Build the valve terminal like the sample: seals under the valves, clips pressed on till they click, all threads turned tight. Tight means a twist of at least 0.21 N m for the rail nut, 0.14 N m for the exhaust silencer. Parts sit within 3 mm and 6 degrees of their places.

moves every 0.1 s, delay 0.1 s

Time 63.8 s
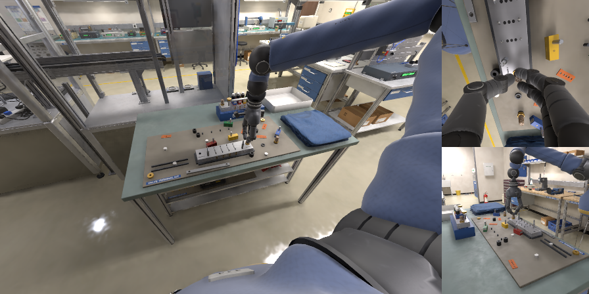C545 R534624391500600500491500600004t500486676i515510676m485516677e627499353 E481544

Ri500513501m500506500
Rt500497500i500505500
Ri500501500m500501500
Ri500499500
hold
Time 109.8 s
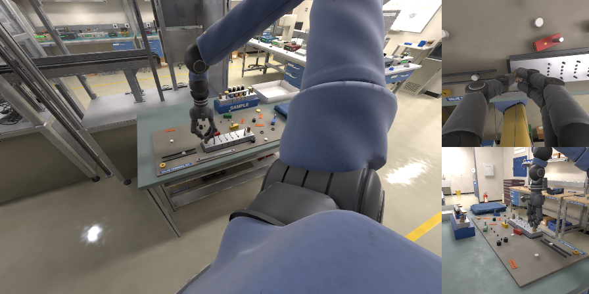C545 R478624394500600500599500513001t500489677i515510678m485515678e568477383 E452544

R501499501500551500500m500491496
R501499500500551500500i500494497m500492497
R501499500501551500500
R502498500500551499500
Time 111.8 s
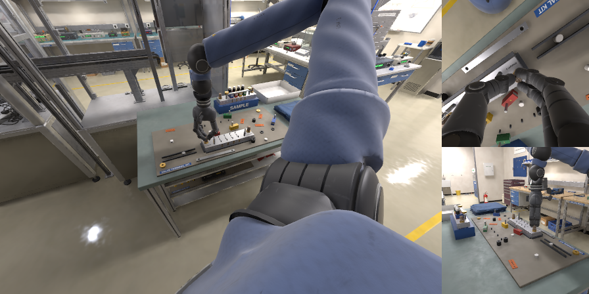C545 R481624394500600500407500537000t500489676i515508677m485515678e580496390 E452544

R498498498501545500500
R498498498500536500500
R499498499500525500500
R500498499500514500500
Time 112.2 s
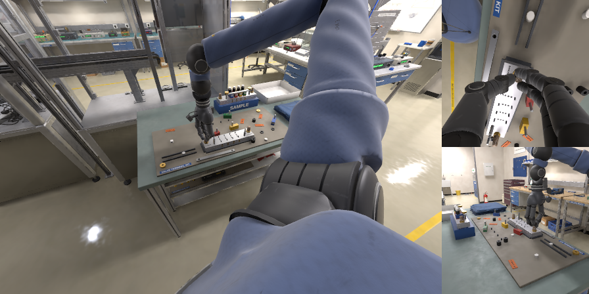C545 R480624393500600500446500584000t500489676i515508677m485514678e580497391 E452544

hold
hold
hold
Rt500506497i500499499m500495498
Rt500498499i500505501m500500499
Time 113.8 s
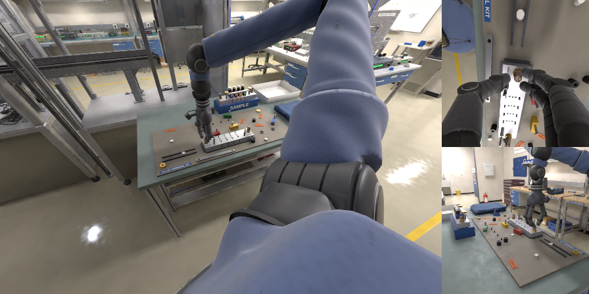C545 R480624393500600500457500590019t500479676i515520678m485520678e580498391 E452544

R500491498e504503500
R500490498500494500500e504502499
R501492499500486500500e503501499
R501495500500474500500e502500499
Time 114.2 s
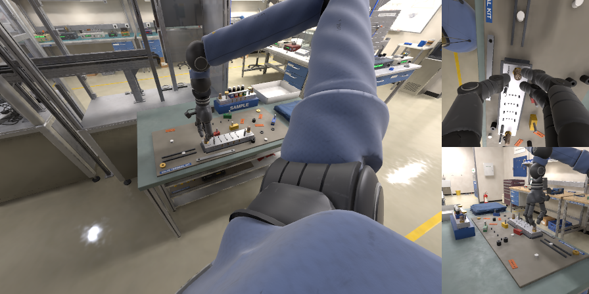C545 R480621393500600500454500589019t500479676i515520678m485520678e581497390 E452544

R501497500500463500500
R501498500500456500500e498490496
R501498501501453500500
R501498501501452500500
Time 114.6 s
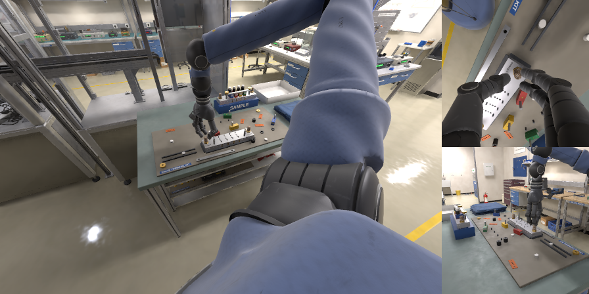C545 R480621393500600499417500556019t500479676i515520678m485520678e581495389 E452544

R501498501500452500500
R500498501500451500500
R500499501500451500500
R499499501500452500500e499499499
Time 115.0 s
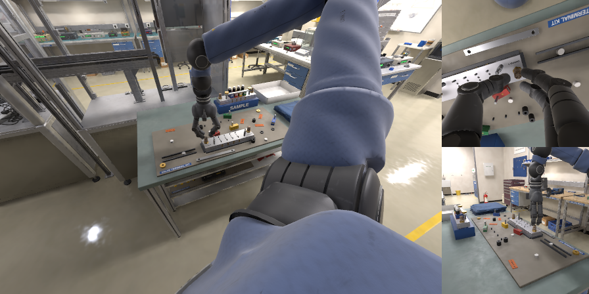C545 R481620394500600500400500498019t500479676i515520678m485520678e580491388 E452544

R499498501500452500500
R498498501500451500500
R498498500500451500500
R498498499500452500500
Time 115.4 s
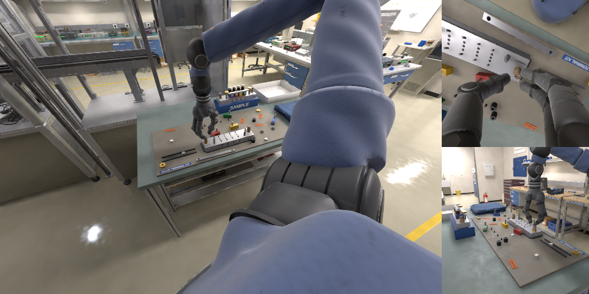C545 R480620396500600500433500426019t500479676i515520678m485520678e578488386 E452544

R498498499500452501500e498498500
R498498499500452501500
R498499499500451500500
R497499498501450500500
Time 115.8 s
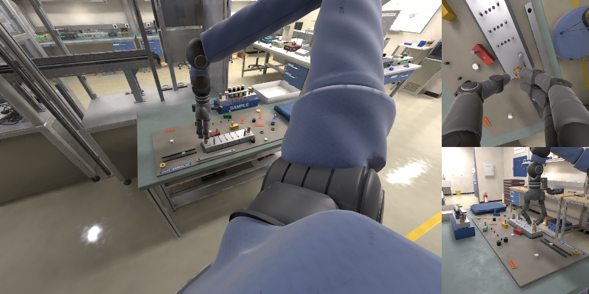C545 R479621396500600500497500400019t500479676i515520678m485520678e576485386 E452544

R497498498501450500500
R498498497500450500500e498497499
R498498497500449500500
R499499497500449501500
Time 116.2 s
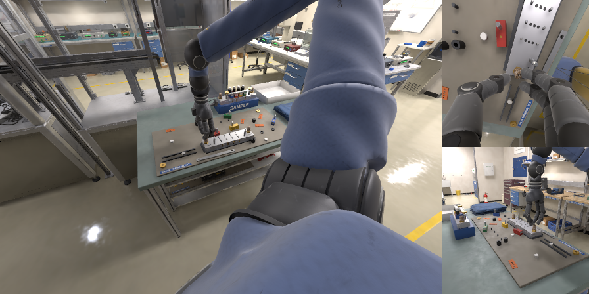C545 R478620396500600500564500424019t500479676i515520678m485520678e573481385 E452544

R499498496500449501500
R500499496500449500500
R500498496500449500500
R499498496500450500500
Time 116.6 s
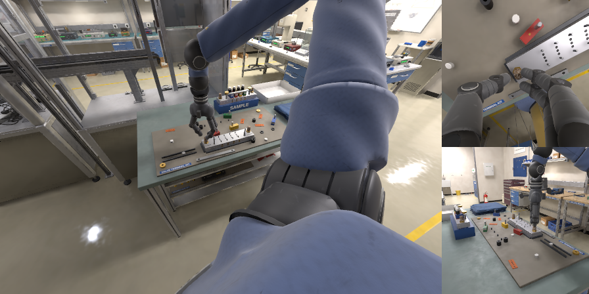C545 R478621395500600500599500488019t500479676i515520678m485520678e570478383 E452544

R501498496500451500500
R501498497500451500500
R501498497500452500500e500497498
R502499497500452500500
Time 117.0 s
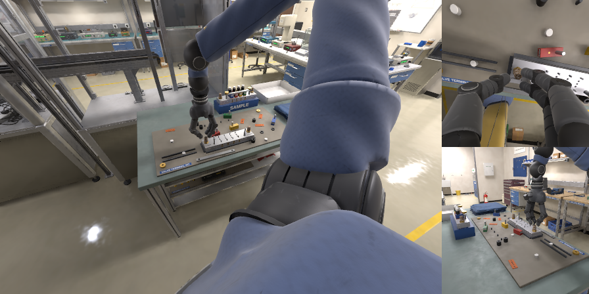C545 R478620394500600500582500558019t500479676i515520678m485520678e568473381 E452544

R503499497500453500500
R502498497500454500500
R502500498500462500500
R502504498500473500500
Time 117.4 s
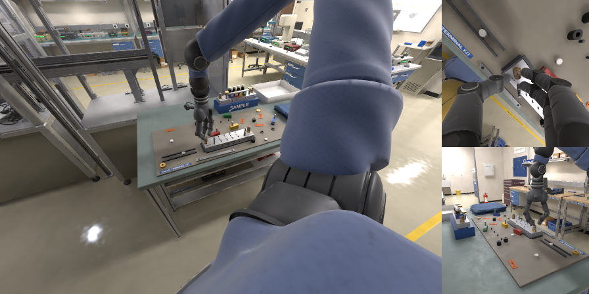C545 R479620393500600500526500597019t500479676i515520678m485520678e567470379 E452544

R501506499500484500500
R500507499
R500505499
hold
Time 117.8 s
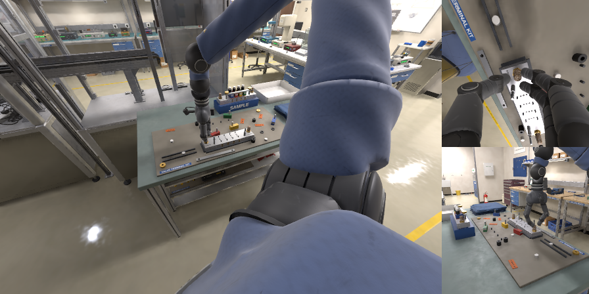C545 R479623393501600500499500600019t500479676i515520678m485520678e565470379 E452544

hold
hold
hold
Rt500504500i500495500m500495500
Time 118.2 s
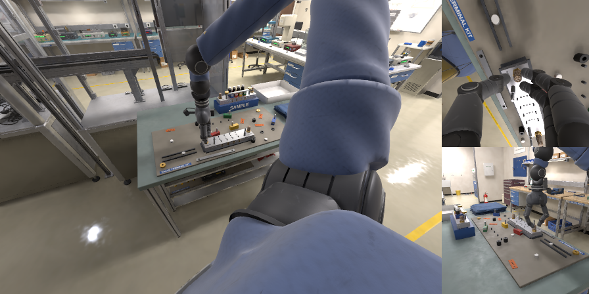C545 R479624393500600500499500600019t500479676i515520678m485520678e565471380 E452544

hold
Rt500504500i500495500m500495500
Rt500504500i500495500m500495500
Rt500504500i500495500m500495500
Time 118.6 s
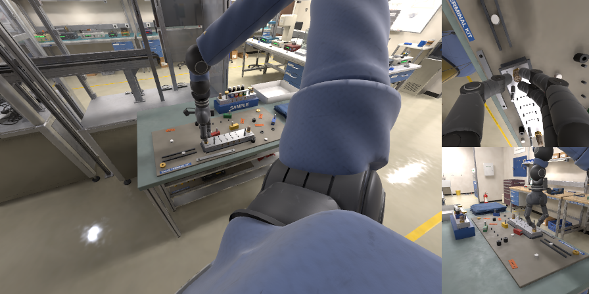C545 R479624393501600500499500600010t500483676i515515678m485515678e565471380 E452544

Rt500504500i500498500m500500499
Rt500504500i500500499m500501499
Rt500501499i500497499m500497499
Rt500504498i500494498m500493499
Rt500505497i500492497m500492498
R500498498500502500500i500493498
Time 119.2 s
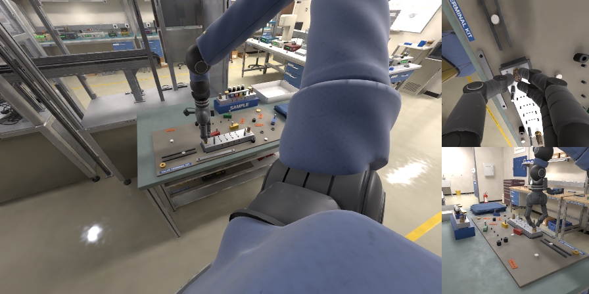C545 R479624393500600500499500600004t500486676i515513678m485514678e565471380 E452544

R500498498500508500500t500506498
R499499498500516500500
R498499498500529500500t500502499i500497499m500496499
R498499499500540500500
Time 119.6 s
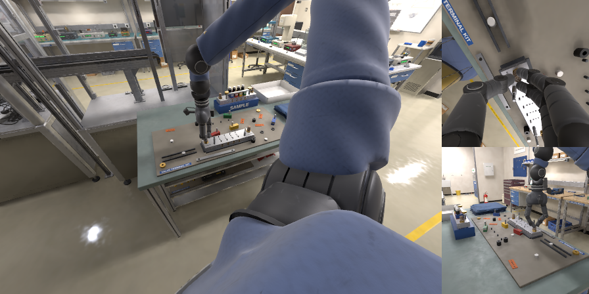C545 R479624393501600500511500599001t500488676i515511678m485512678e565471380 E452544

R498499500500546500500t500503499
R498499500500548500500t500503499m500495498
R498499500500549500500
R498499500501548500500
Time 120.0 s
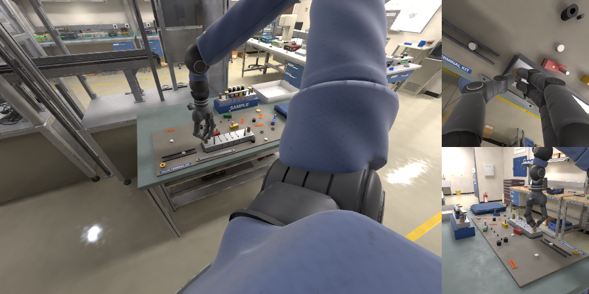C545 R478624393501600499568500573002t500487676i515511678m485513678e567474382 E452544

R498499501501549500500
R499499501500550500500
R499499501500550500500
R500499501501551500500
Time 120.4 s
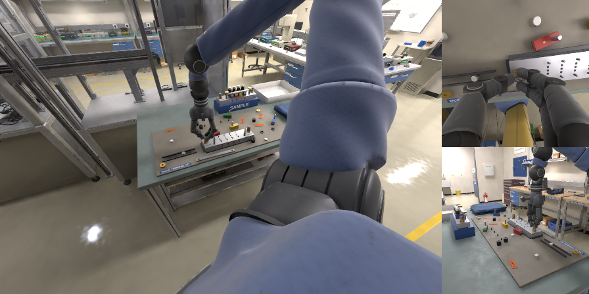C545 R478624394500600499600500510002t500488676i515511678m485513678e569478384 E452544

R500499501501551500500
R500499501500551500500e510515507
R501499501500551500500
R501499501500550500500
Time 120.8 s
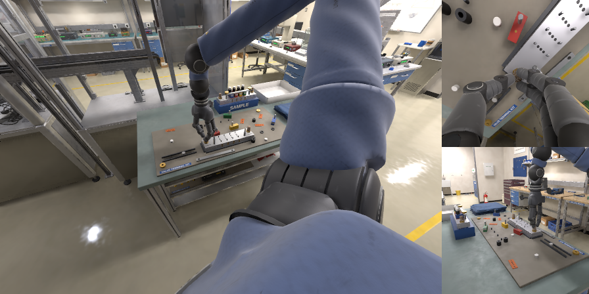C545 R478624395500600500580500440001t500488676i515511678m485513678e572482386 E452544

R501499500501549500500
R502499500501549500500
R502499500500549500500
R502499499500549500500
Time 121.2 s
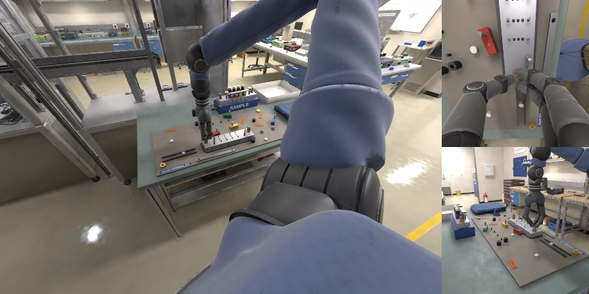C545 R479624396500600500528500404001t500488675i515511678m485513678e574486387 E452544

R502499499500549500500
R502499499500548499500e506513505
R501499498500548499500e509520508
R501499498501548500500
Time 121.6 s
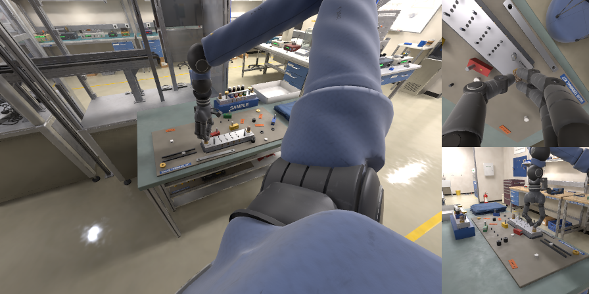C545 R480624396500600500450499413001t500488675i515511678m485513678e577490388 E452544

R502499497501549500500
R501499497500549500500
R500499497500549500500e504510503
R500499497500548500500i500497499
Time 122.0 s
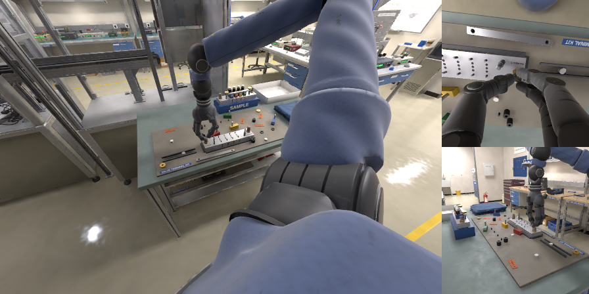C545 R480624395500600500406500467001t500488676i515511678m485512678e580494389 E452544

R500499497500548500500
R500498497500549500500
R499499497500549499500e502508504
R499499497500547499500
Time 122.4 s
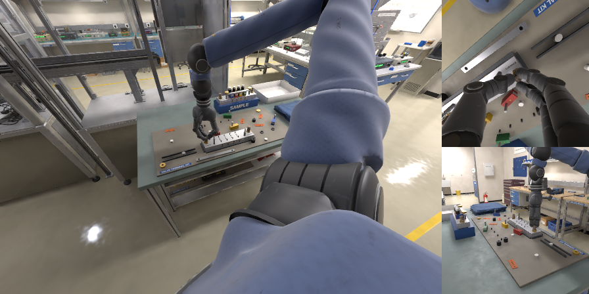C545 R480624394500600500407500537001t500488676i515510678m485512678e581496390 E452544

R499499497500545500500
R499499497500536500500
R500499498500525500500
R500499498500513500500
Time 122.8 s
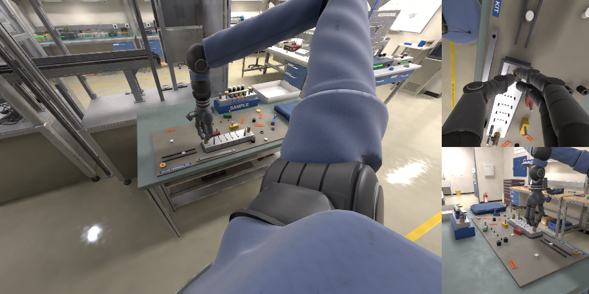C545 R480624393500600500447500585001t500488676i515510678m485512678e580498391 E452544

hold
hold
Rm500496499
Rt500500499i500500499m500499499
Rt500494501i500506500m500505500
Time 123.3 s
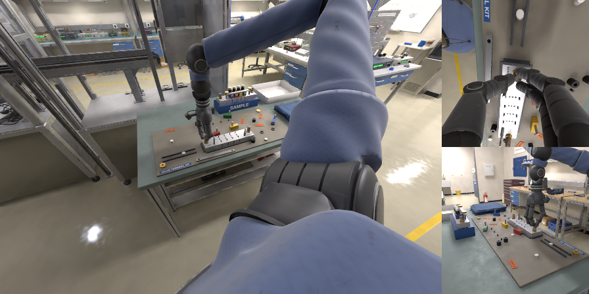C545 R480624393500600500457500590001t500488676i515510678m485512678e580498391 E452544

Rt500489501i500511500m500509500
Rt500489501i500512500m500510500
Ri500511501m500508501
Ri500505500m500504500
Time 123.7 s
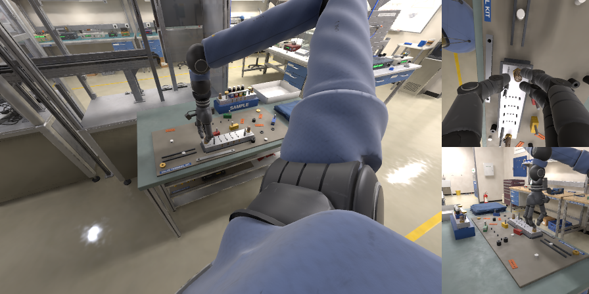C545 R480624393500600499457501590021t500477676i515520677m485521678e580498391 E452544

Ri500501500m500501500
Ri500499500
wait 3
R500497499
R499494499
R499491499
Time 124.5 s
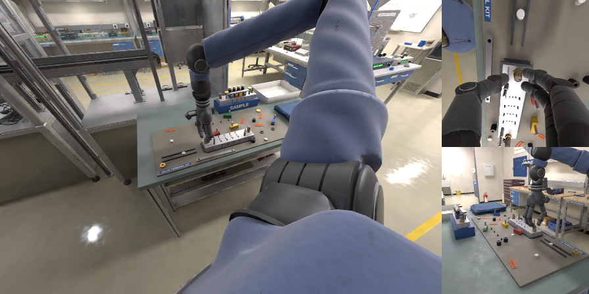C545 R480624393500600499457501590025t500476676i515523678m485523678e580498391 E452544

R500490499501495500500
R501491499501487500500
R501494499500473500500e503501499
R501497500500461500500e502500499
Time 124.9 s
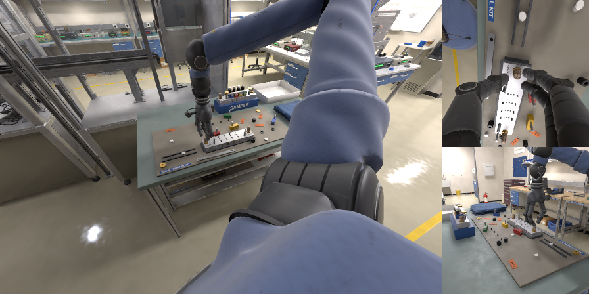C545 R480621393500600500449500586025t500476676i515523678m485523678e581497390 E452544

R501499500500454500500e495485494
R501499500500452500500
R501497500500452500500
R501498501500452500500
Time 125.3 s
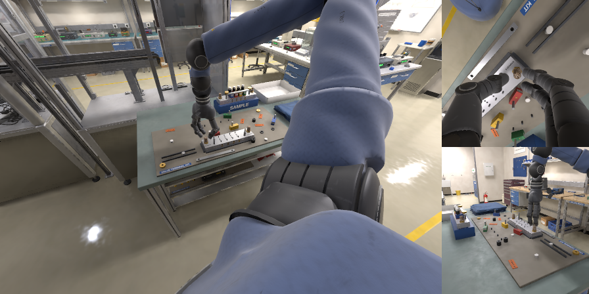C545 R480620394500600500408500539025t500476676i515523678m485523678e580491388 E452544

R500499502500451500500
R500499501500451500500
R499498500501451500500
R499498500501452500500
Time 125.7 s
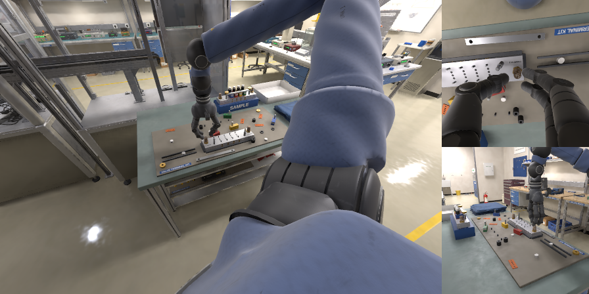C545 R480620395500600500405500469025t500476676i515523678m485523678e578488387 E452544

R499498500500452500500
R499498500500451500500
R498498500500451500500
R498499499500452500500
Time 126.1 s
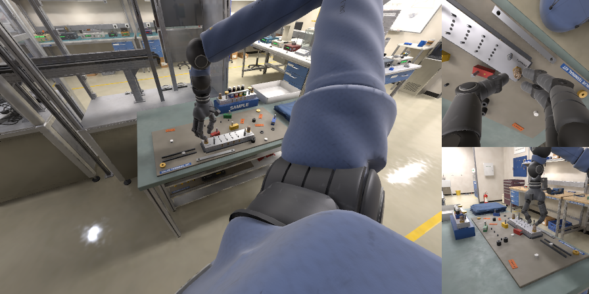C545 R480620395500600500448500414025t500476676i515523678m485523678e576484385 E452544

R498499499500452500500e497498500
R498499499500451501500
R498502499500459501500
R499506498500472500500
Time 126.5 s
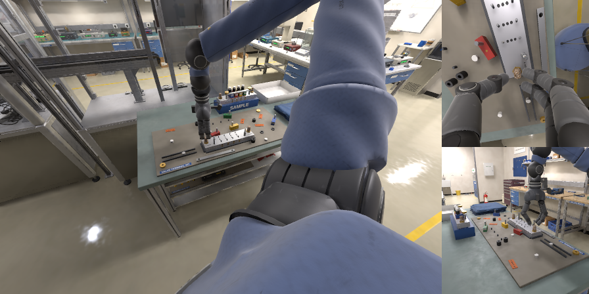C545 R479620396500600500517500401025t500476676i515523678m485523678e574482384 E452544

R500509498500486500500
R500510498501495500500
R500510498
R500510499
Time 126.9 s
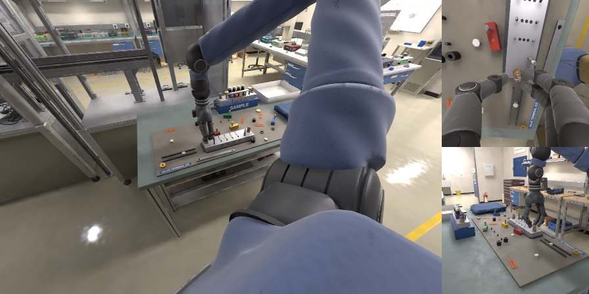C545 R479624396500600500543500410025t500476676i515523678m485523678e572482385 E452544

R500506499
hold
hold
hold
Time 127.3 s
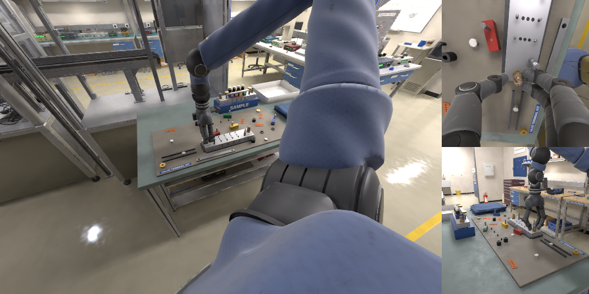C545 R479628395500600500542500409025t500476676i515523678m485523678e571483386 E452544

R500499499
Rt500504500i500496500m500495500
hold
R500499498t500504500i500496500
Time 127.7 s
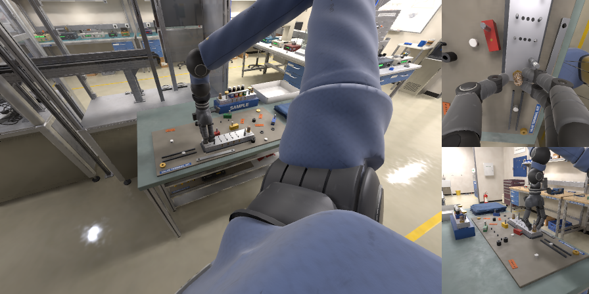C545 R479628396500600500542500409021t500477676i515521678m485521678e571483387 E452544

Rt500504500i500496500m500495500
R500499499500501500500t500504500i500496500m500495500
R500499499500503500500t500504500i500496500m500495500
R500499499500507500500t500504500i500501500m500501500
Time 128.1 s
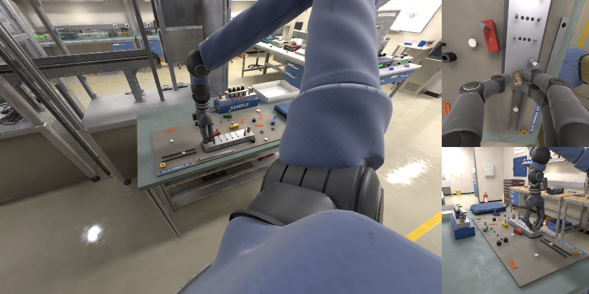C545 R479628396500600500541500409012t500482676i515517678m485516678e570484387 E452544

R500499499500514500500t500504500i500501500m500501499
R501499499500520500500t500504500
R501498499500523500500t500501499i500499499m500497499
R501498499500525500500t500511494i500489496m500488496
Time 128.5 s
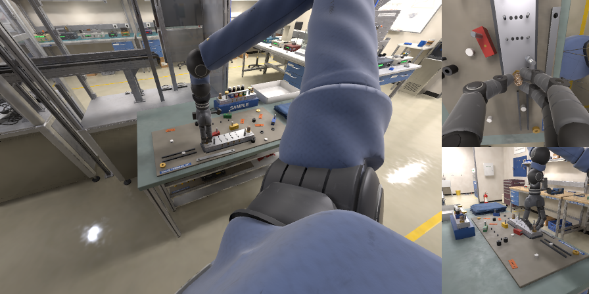C545 R479628396500600500520500402009t500486677i515518678m485518678e571484387 E452544

R501499498500526500500t500522488i500481492m500480492
R501498498500526500500t500527485i500477490m500477490
R501498498500526500500m500480491
R501498498501526500500
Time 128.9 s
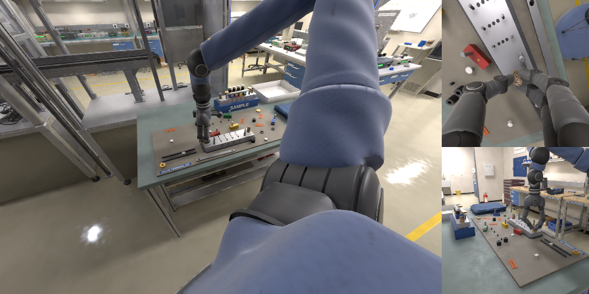C545 R479628396500600500487500401003t500488675i515515677m485512677e573486387 E452544

R501498498501526500500m500482492
R501498498500526500500
R501498498500526500500
R501498498500526500500
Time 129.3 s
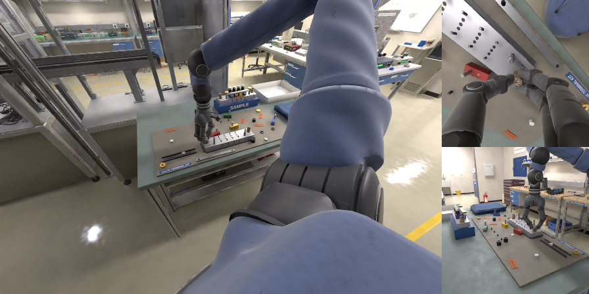C545 R480628395500600500451500413003t500488675i515514677m485512677e574488388 E452544

R501498498500526500500
R500498498500526500500
R500498497501524500500
R500498498501521500500m500480491e503506502
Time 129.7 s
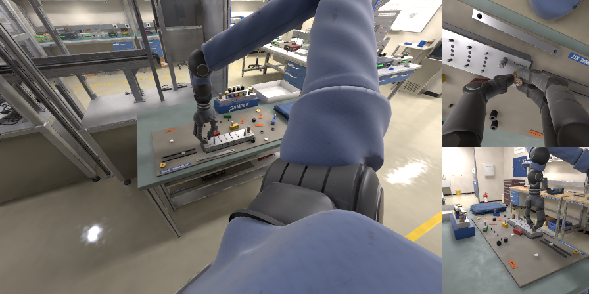C545 R480628395500600499419499441003t500488675i515513677m485513677e576490388 E452544

R499498498500515499500
R499498499500509499500
R499498499501505500500i500483492m500477490
hold
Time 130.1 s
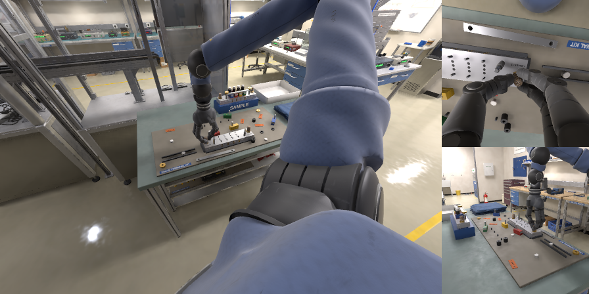C545 R480628395500600500410500456003t500488675i515511677m485515677e575490389 E452544

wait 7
Rt500514493i500492496m500488495
Rt500501500i500499500m500499500
Rt500498500i500502500m500501500
Rt500497500i500503500m500502500
Rt500497500i500504500m500504500
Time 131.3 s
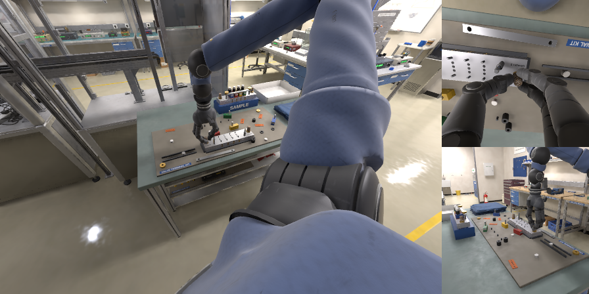C545 R480628395500600500409500458005t500486676i515512677m485516678e576491389 E452544

Rt500494500i500508500m500507500
Rt500493501i500510501m500508501
Ri500510501m500503500
Ri500505501
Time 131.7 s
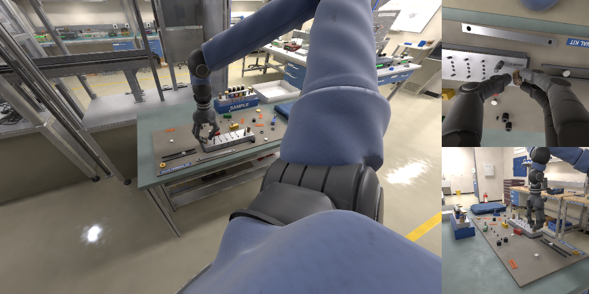C545 R480628395500600500409500458018t500480676i515519677m485522678e576491389 E452544

Rt500498500i500501500m500499500
Ri500499500
Rt500499500
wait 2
R500492499t500491500i500509500m500509500
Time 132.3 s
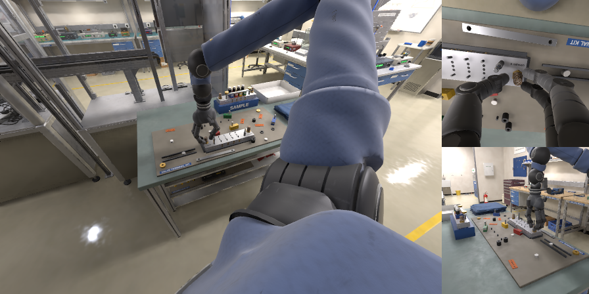C545 R480628395500600500409500458024t500476676i515523678m485522678e576491389 E452544

R500483499500497500500t500482500i500517500m500518500
R501472501500487500500t500482500i500518500m500519500e511494493
R503466504500476500500t500488500
R504471507500465500500
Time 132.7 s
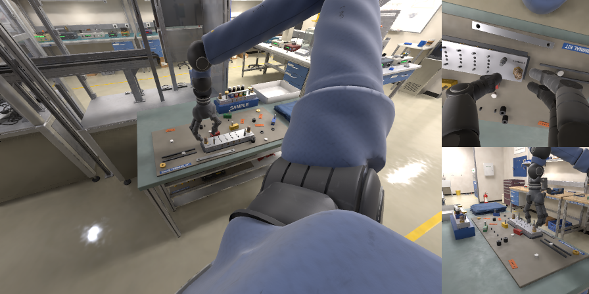C545 R481620396500600500416500446057t500459676i515539678m485539678e578488387 E452544

R504480508500458499500m500502500
R504489509500455499500
R504493509500455500500
R505497509500455500500
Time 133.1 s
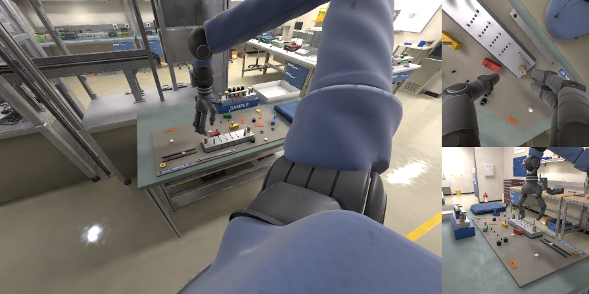C545 R482613400500600500462500408063t500456676i515542678m485542678e581483383 E452544

R505498508501455500500
R504500508501455500500
R504501508500455500500e500500500
R505502509500454500500
